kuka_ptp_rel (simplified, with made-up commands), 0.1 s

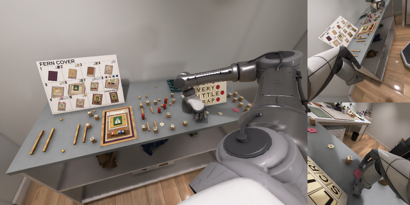R joints 47 90 -66 115 106 -101 -136, 375 -533 6, -4 -14 -99, -99 11 2, 25, tips 15 22 122, 17 80 123, 7 47 80, -11 43 72. L joints 88 105 -92 120 127 -47 -43, 500 419 153, 0 0 -100, -50 87 0, 11, tips 15 -31 134, 17 -69 136, 7 -47 80, -11 -44 71. Torso joints 653. Base. Head -35 41. Camera 123 -49 540, 61 -43 -66, -57 -82 0

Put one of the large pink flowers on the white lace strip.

R: PTP_REL {A1 -0.01, A2 -0.02, A3 -0.01, A4 -0.05, A5 -0.01, A6 0.00, A7 -0.04}
R: GRIP(25.5)
L: PTP_REL {A1 0.01, A2 -0.02, A3 0.00, A4 0.01, A5 -0.03, A6 0.00, A7 0.05}
L: GRIP(10.9)
